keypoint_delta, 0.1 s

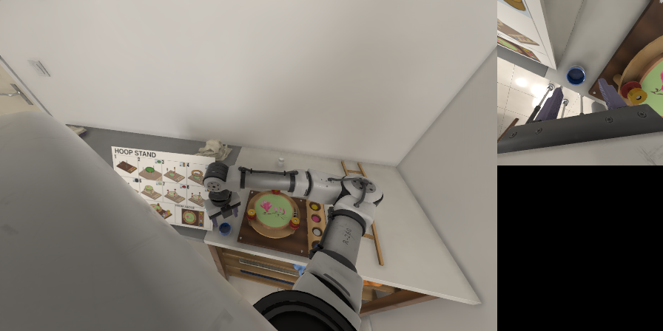R -85 557 315, 1 100 1, 87 -1 50, 68. Base. Camera 649, 0 68 73, 100 0 0

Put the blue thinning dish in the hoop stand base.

R491531500508500489492500512 B500500500
